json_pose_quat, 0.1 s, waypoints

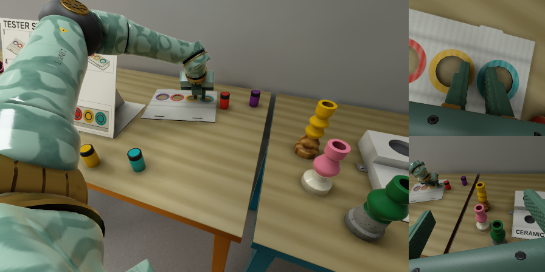R 427 -95 381, 65 70 -31, 74 -67 4, 110. L 622 572 17, 37 35 -86, 70 -71 1, 19. Base. Head 49 41. Camera 201 63 391, 50 56 -66, 75 -66 0
{"right": {"position": [0.427, -0.095, 0.381], "rotation": [0.221, -0.735, -0.341, -0.543], "gripper": 0.110}, "left": {"position": [0.622, 0.572, 0.017], "rotation": [0.094, -0.892, -0.367, -0.245], "gripper": 0.019}, "base": [0.000, 0.000, 0.000], "head": [0.850, 0.721]}

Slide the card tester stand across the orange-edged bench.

{"left": {"position": [0.591, 0.549, 0.016], "rotation": [0.088, -0.904, -0.339, -0.246], "gripper": 0.014}, "base": [0.000, 0.000, -0.001], "head": [0.842, 0.721]}
